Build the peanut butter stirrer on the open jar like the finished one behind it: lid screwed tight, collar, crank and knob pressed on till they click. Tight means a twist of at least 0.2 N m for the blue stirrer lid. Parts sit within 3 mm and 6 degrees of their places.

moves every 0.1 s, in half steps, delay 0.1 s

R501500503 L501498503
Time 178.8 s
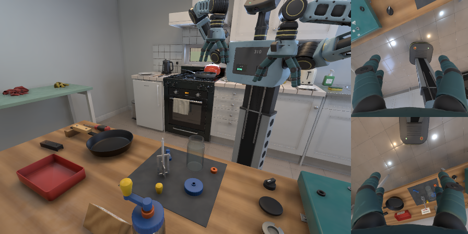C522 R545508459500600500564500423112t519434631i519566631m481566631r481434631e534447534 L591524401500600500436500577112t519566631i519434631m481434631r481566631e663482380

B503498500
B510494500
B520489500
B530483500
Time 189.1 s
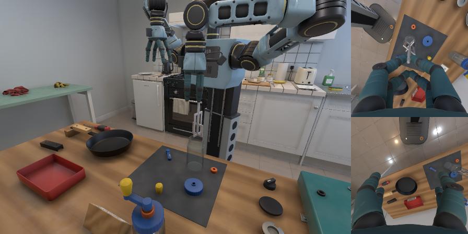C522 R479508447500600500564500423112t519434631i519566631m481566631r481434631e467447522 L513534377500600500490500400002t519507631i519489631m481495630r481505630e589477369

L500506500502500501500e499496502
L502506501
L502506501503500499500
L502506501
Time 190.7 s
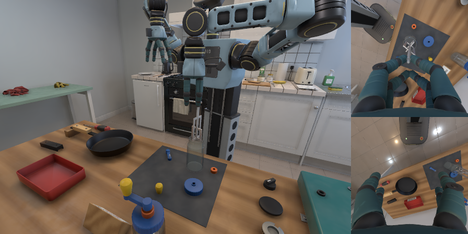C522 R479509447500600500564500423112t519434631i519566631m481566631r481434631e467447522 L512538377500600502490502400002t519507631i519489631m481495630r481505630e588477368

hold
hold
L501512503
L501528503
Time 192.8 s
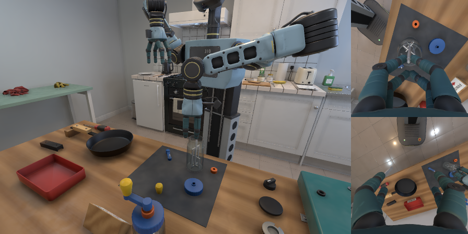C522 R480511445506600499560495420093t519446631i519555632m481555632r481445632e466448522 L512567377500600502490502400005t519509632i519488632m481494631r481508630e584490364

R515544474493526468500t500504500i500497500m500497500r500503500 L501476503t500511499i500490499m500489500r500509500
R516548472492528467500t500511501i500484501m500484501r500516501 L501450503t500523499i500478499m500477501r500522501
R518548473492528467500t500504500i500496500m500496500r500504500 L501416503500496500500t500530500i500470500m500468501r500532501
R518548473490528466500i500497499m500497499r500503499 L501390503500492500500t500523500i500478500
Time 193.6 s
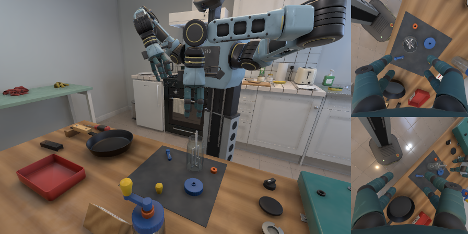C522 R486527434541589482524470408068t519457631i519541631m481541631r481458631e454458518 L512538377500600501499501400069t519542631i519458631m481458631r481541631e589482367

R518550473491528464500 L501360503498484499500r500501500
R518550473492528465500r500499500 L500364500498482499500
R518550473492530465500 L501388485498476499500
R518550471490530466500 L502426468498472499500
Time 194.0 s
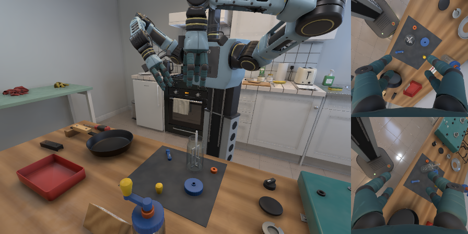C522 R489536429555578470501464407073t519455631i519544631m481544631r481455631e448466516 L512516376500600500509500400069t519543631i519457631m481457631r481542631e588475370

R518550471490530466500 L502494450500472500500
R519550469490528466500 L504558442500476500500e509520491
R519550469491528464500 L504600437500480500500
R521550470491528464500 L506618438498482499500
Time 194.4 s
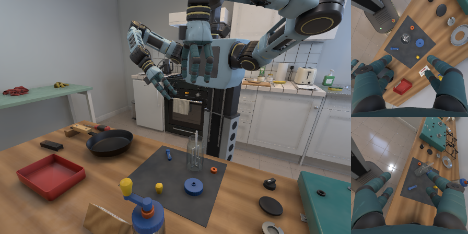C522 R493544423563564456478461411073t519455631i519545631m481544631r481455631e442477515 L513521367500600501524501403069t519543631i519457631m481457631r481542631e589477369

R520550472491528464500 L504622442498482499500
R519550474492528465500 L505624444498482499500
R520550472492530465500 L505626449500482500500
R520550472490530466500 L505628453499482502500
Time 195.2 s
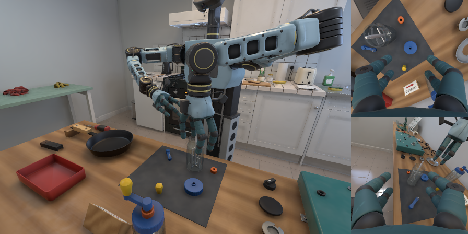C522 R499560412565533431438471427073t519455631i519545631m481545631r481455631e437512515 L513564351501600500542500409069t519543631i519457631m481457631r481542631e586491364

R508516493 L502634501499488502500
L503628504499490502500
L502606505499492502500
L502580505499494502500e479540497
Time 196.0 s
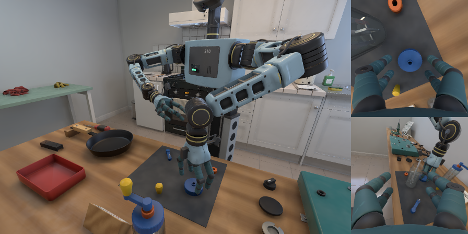C522 R500563411563529428433473431073t519455631i519545631m481545631r481455631e438518516 L513592351500600501549500413069t519543631i519457631m481457631r481542631e581503362

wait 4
R500498504
hold
hold
hold
L500516500t500495500i500504500m500505500r500495500
L501532498
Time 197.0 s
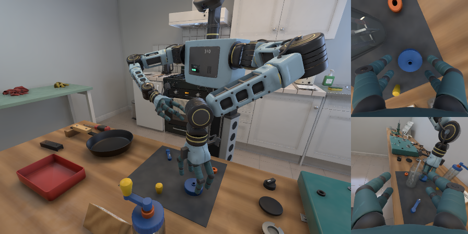C522 R500562411563529428433473431073t519455631i519545631m481545631r481455631e438518516 L513593351500600500549500413069t519542631i519457631m481457631r481542631e581503362

L501538498t500495500i500504500m500505500
L502530501t500495500i500504500m500505500r500495500
L501516503t500495500i500505500m500505500r500495500
R503500504 L501508503t500495500i500505500m500505500r500495500
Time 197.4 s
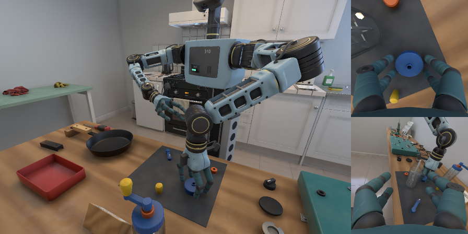C522 R500562411563529428433473431073t519455631i519545631m481545631r481455631e438518516 L513598350500600501549501413058t519536631i519462631m481463631r481537631e579505362

R505506498498504495500 Lt500495500i500505500m500505500r500495500
R508516493497510488500 Lt500495500i500505500m500505500r500495500
R512528484496516480500 L501498503t500495500i500505500m500505500r500495500
R515538478494522475500 L501494503498498499500t500501500i500501500m500499500r500495500
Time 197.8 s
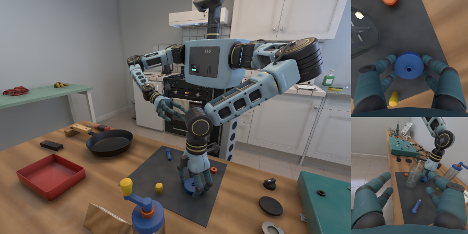C522 R501564410562526426430475433073t519455631i519545631m481545631r481455631e440525517 L513599350500600500549500413048t519531631i519467631m481468631r481532631e579506362

R519544474492526470500 L501478503t500499500i500501500m500501500r500499500
R519548474492528467500 L501456503t500487497i500520495m500520495r500482495
R520548472492528467500 L501426503500492500500t500474492i500538486m500538486r500465486
R521550470492528467500 L501400503500488500500t500467486i500548476m500548476r500454476
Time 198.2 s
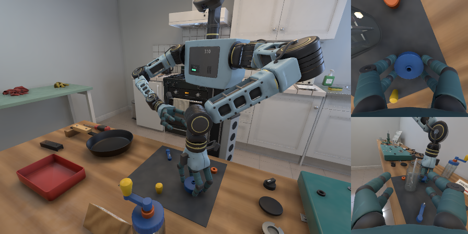C522 R504571405554513417418486444073t519455631i519545631m481545631r481455631e450545520 L513595350500600500550500413044t519529631i519469631m481469631r481529631e581503362

R525548459494526471500 L500384509500482500500t499469487i500546477
R530544448494522475500 L500378518500480500500i500545477
R534536434 L497384538501480498500m500545477
R535528428 L495392560501480498500t498474489i500541478m500541478e511462505
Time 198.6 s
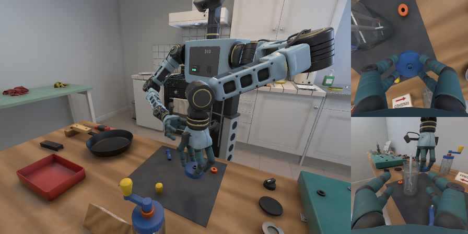C522 R508579397544501410410499456073t519455631i519545631m481545631r481455631e466560516 L513576352499600499559500419035t520525630i519474630m481475630r481525630e587497363

R537522424 L493408579501480498500e506462505
R536520426500502500500 L493426588501480498500
R533516436 L495444580501484498500
R527512449 L495460564502488501500
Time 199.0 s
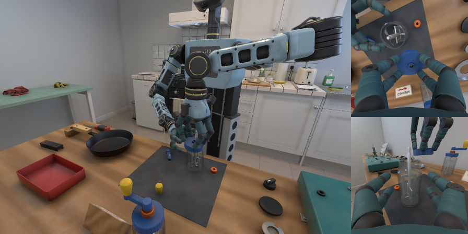C522 R514583384542500409409500458073t519455631i519545631m481545631r481455631e474563504 L512561364500600499568500426033t521525630i519476630m481478629r481524630e587492364

R518506468 L496478540
hold
L500496509501500498500
hold
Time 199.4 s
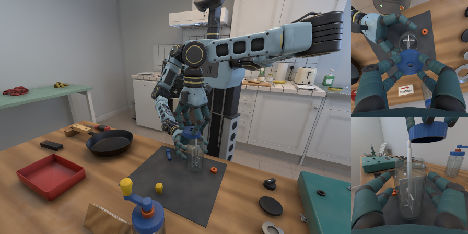C522 R517584378542500409409500458073t519455631i519545631m481545631r481455631e477562500 L512557370499600500571500429033t521525630i519476630m481478629r481524630e587491364

hold
hold
hold
L500494504498500499500
L501490507497500496500
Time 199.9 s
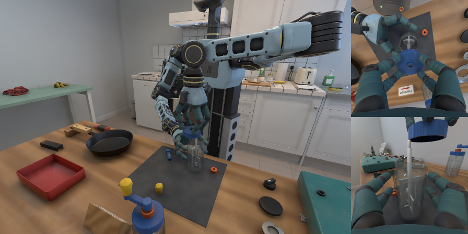C522 R517584378542500409409500458073t519455631i519545631m481545631r481455631e477562499 L512557371500600500570500429033t521525630i519476630m481478629r481524630e587491364

L509490518495500496500
L518492527496500494500
L525498532496500494500
L525504532
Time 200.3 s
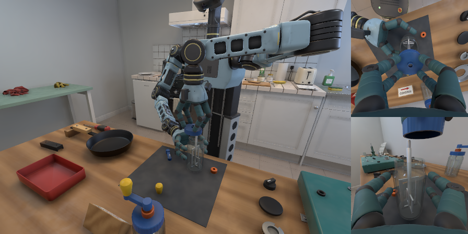C522 R517584378542500409409500458073t519455631i519545631m481545631r481455631e477562500 L514556374503600498570496429033t521525630i519476630m481478629r481524630e587490364

L519512525497500496500
L512518517
L506520512
L502520505
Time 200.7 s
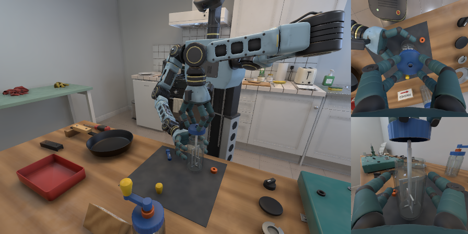C522 R517584378542500409409500458073t519455631i519545631m481545631r481455631e477562499 L517558377505600496570494429033t521525630i519476630m481478629r481524630e588491364

L500518504
L501514503
hold
hold
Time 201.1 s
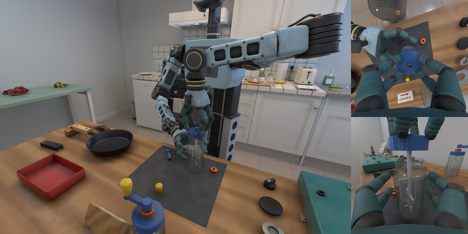C522 R517584378542500409409500458073t519455631i519545631m481545631r481455631e477562500 L517561377505600497570494429033t521525630i519476630m481478629r481524630e587492364

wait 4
L498500504
hold
hold
L500498504
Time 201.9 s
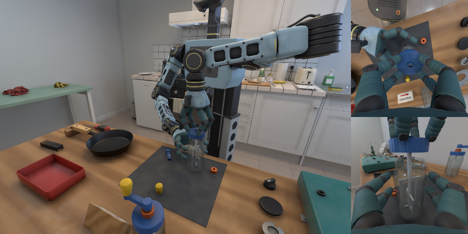C522 R517584378542500409409500458073t519455631i519545631m481545631r481455631e477562500 L516561377505600497570494429033t521525630i519476630m481478629r481524630e587492364

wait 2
L501498503
L501502503
L501506503
L502512501
L500514500
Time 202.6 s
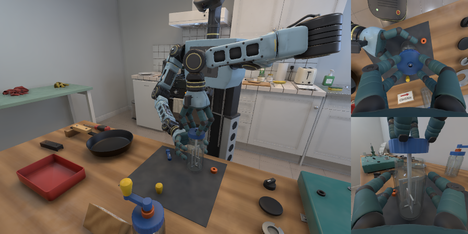C522 R517584378542500409409500458073t519455631i519545631m481545631r481455631e477562500 L516562377505600497570494429033t521525630i519476630m481478629r481524630e587492364

L500514500
L501510503
L501508503
L500508504
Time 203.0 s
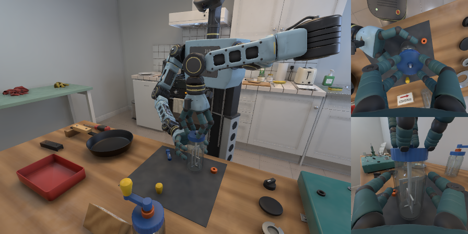C522 R517584378542500409409500458073t519455631i519545631m481545631r481455631e477562500 L517565377505600497570494429033t521525630i519476630m481478629r481524630e587493364

L501510503
L501510503
hold
hold
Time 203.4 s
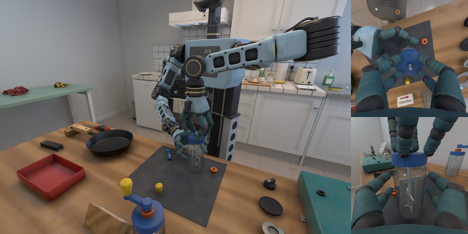C522 R517584378542500409409500458073t519455631i519545631m481545631r481455631e477562500 L517566377505600497570494429033t521525630i519476630m481478629r481524630e587493364

L500500504
hold
hold
L499498502t498476491i500535483m500534483r500463481
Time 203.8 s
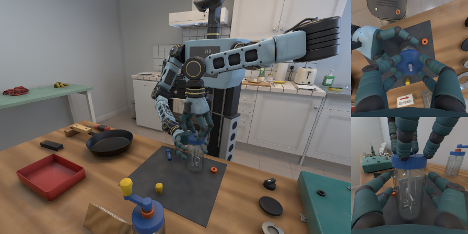C522 R517584378542500409409500458073t519455631i519545631m481545631r481455631e477562500 L517567377505600496570494429033t521525630i519476630m481478629r481524630e586493363

L499496502t499490497i500518494m500516494r500481493
L501496503503500504500t499506501i500495501m500494501r500504500
L504496502504500506500t499513502i500487502m500485502r500513501
L506498501505500509500t499515502i500484502m500482502r500516501
L506500501505500507500t498509501i500487501m500486501r500512501
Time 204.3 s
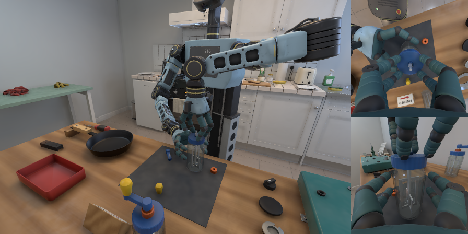C522 R517584378542500409409500458073t519455631i519545631m481545631r481455631e477562500 L517566377503600498570496429046t520533631i519470631m481471631r481530631e589494364

L504506502i500495500m500494500r500505500
L503510504m500499500
L500516504
L500518504e494498499
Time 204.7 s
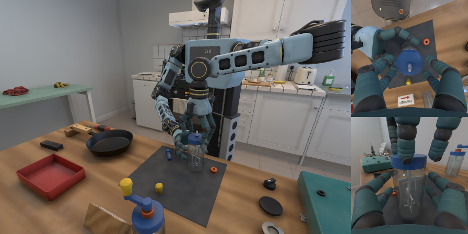C522 R517584378542500409409500458073t519455631i519545631m481545631r481455631e477562500 L517568377500600500570500429060t518538632i519462631m481462631r481538631e590495364

hold
L501506503
hold
hold
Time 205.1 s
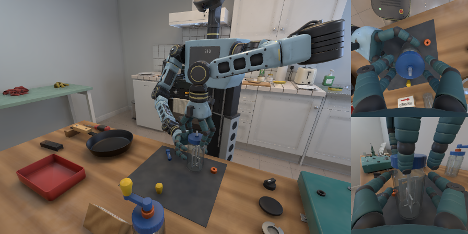C522 R517584378542500409409500458073t519455631i519545631m481545631r481455631e477562500 L517570377501600500570500429060t518538632i519462631m481462631r481538631e590495364

hold
Rt500505500i500496500m500496500r500506500 Lt501496500i500505500m500505500r500495500
L501500503
Ri500496500m500496500 Lt500495500i500505500m500505500r500495500
Rt500505500i500496500m500496500r500505500 Lt500495500i500505500m500505500r500495500
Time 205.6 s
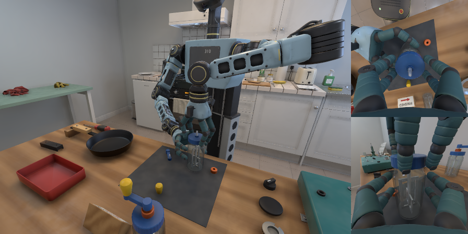C522 R517584378542500409409500458066t519460631i519541631m481541631r481460631e477562500 L517570377501600500570500429052t519534632i519466631m481466631r481534631e590495364

Rt500505500i500496500m500496500r500505500 Lt500494500i500505500m500505500r500495500
Rt500501500i500496500m500496500r500501500 Lt500494500i500505500m500505500r500495500
Ri500499500m500499500r500501500 L498500504t500498499i500502499m500502499r500498499
Rt500513498i500480497m500480497r500520497 L498502504499506502500t500495499i500507499m500507499r500493499
Rt500526494i500463490m500463490r500538489 L500502504499546502500t500494498i500510498m500510498r500491498
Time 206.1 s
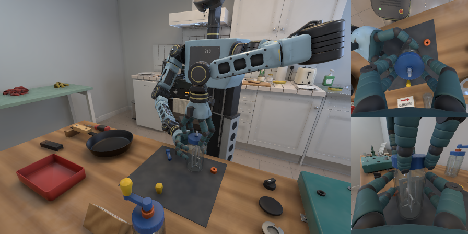C522 R517584378542500409409500458062t519461631i519539631m481539631r481461631e477562500 L517570377500600500570500429047t519532632i519468631m481468631r481532631e590495364

Rt500534489i500451480m500451480r500549479 L501502503500590500500
Rr500548480 L501500503500624500500
L501500503500636500500e500498500
L501500503500640500500
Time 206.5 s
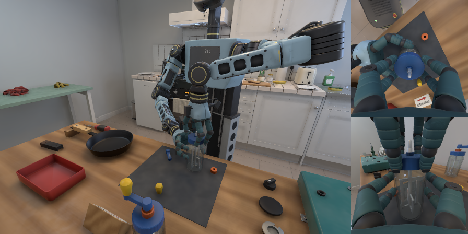C522 R517584378542500409409500458057t519465630i519538631m481538631r481465631e477562499 L517571377500600500526500403045t519531631i519469631m481469631r481530631e590496364

L501500503500642500500
L501500503500642500500
L501500503499642502500e500498500
L501500503497642501500
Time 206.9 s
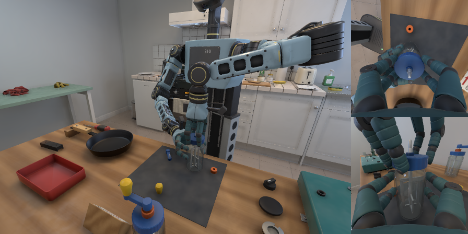C522 R517584378542500409409500458057t519465630i519538631m481538631r481465631e477563499 L517571377500600501446501416045t519531631i519469631m481469631r481531631e590496364

L501498503497642501500
L502498501498642499500
L502498501500640500500
L502498501500640500500e500498500
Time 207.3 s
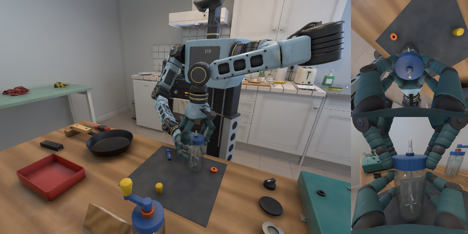C522 R517584378542500409409500458057t519465630i519538631m481538631r481465631e477562499 L517571377500600500401500484045t519531631i519469631m481469631r481531631e590496364

L501498503500642500500
L501498503500642500500
L501498503500642500500
L501498503500642500500e500498500
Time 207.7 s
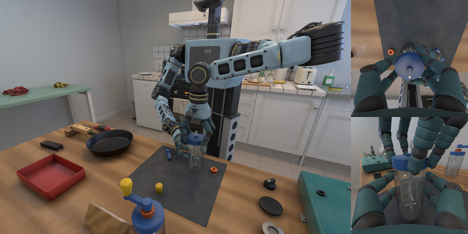C522 R517584378542500409409500458057t519465630i519538631m481538631r481465631e477562499 L517571377500600500422500562045t519531631i519469631m481470631r481531631e590496364

L501498503499642502500
L501496503499642502500
L501496503500634500500
L501496503500596500500e500496500
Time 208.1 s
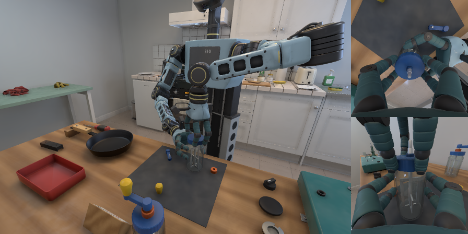C522 R517584378542500409409500458057t519465630i519538631m481538631r481465631e477563500 L517571377500600500494500600045t519531631i519469631m481470631r481531631e590496364

hold
hold
hold
hold
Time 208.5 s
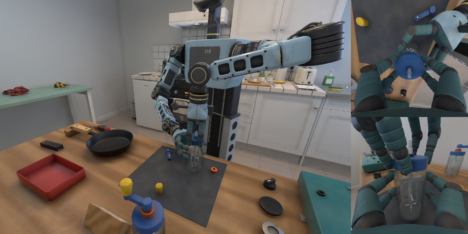C522 R517584378542500409409500458057t519465630i519538631m481538631r481465631e477563500 L517571377500600500525500597045t519531631i519469631m481470631r481531631e590496364

hold
Lt500497499i500504499m500504499r500496499
L501494503t500499500i500499500m500501500r500499500
Lt500502500i500498500m500498500r500502500
L501494503500494500500t500504500i500496500m500496500r500504500
L501496503500454500500t500506500i500495500m500494500r500506500
L501498503500410500500
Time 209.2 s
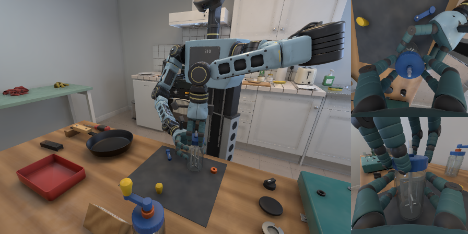C522 R517584378542500409409500458057t519465630i519538631m481538631r481465631e477563500 L517570377500600500518500598053t519535631i519466631m481466631r481534631e590496364

L501500503500376500500t500502500m500497500r500503500
L501500503500364500500r500501500e493496501
L500498504500360500500
L500498504500360500500
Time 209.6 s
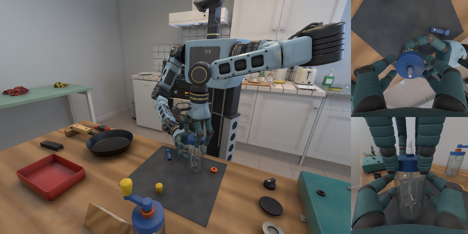C522 R517584378542500409409500458057t519465630i519538631m481538631r481465631e477563499 L517570377500600500445500584058t519537631i519463631m481463631r481537631e590495364

Rt500531491 L500498504500358500500
L499498502500358500500
L499498502500358500500e496496500
L501500503500358500500
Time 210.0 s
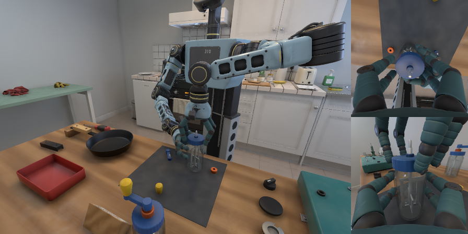C522 R517584378542500409409500458057t519465630i519538631m481538631r481465631e477563499 L517570377500600500401500516058t519537631i519463631m481463631r481537631e590496364

L501498503500358500500
L500498504500360500500
L500498504501360498500e496494500
L501500503501358498500
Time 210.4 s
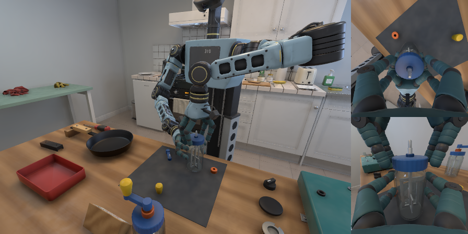C522 R517584378542500409409500458057t519465630i519538631m481538631r481465631e477562499 L517570377499600500422500437058t519537631i519463631m481463631r481537631e590496364

L499498502500358500500
L499498502500358500500
L501498503500360500500
L501498503500358500500e496496500
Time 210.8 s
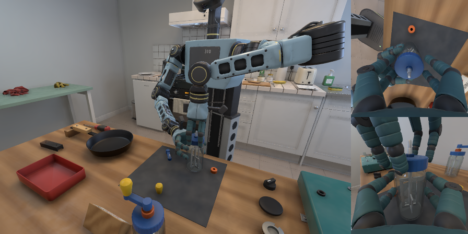C522 R517584378542500409409500458057t519465630i519538631m481538631r481465631e477563499 L517570377500600500494500400058t519537631i519463631m481463631r481537631e590496364

L500498504500358500500
L500500504500366500500
L500500504500406500500
L501498503500450500500
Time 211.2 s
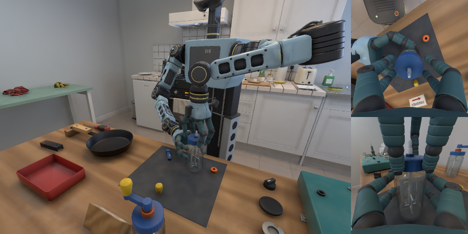C522 R517584378542500409409500458057t519465630i519538631m481538631r481465631e477562499 L517570377500600500565500424058t519537631i519463631m481463631r481537631e590495364

hold
hold
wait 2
L499502502t500495500i500505500m500505500r500495500
L499504502
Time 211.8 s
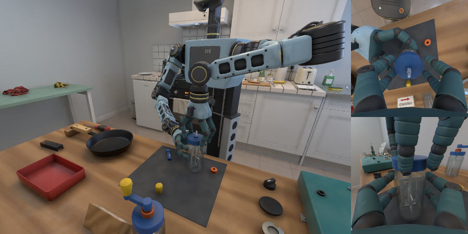C522 R517584378542500409409500458057t519465630i519538631m481538631r481465631e477562499 L517570377500600500571500429058t519537631i519463631m481463631r481537631e590495364

Lt500495500i500505500m500505500r500495500
L500502504500508500500t500495500i500505500m500505500r500495500
L501500503500546500500t500498500i500501500m500501500r500499500
L501500503500590500500t500497499i500506499m500505499r500495499e497494501
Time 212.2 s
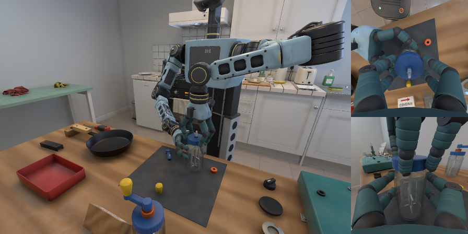C522 R517584378542500409409500458057t519465630i519538631m481538631r481465631e477562499 L517571377500600500568500427048t519531631i519467631m481468631r481532631e590496364

L501500503500622500500t500495499i500509498m500509498r500492498
L501500503498636499500r500492499
L501498503498640499500i500508499m500508499r500493499
L501498503498642499500
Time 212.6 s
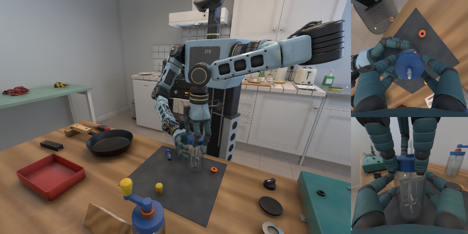C522 R517584378542500409409500458057t519465630i519538631m481538631r481465631e477563500 L517571377500600500506500400046t519531631i519469631m481469631r481530631e590495364

L501498503500642500500e496500500
L501498503500642500500i500507499
L501498503500642500500
L501498503500642500500
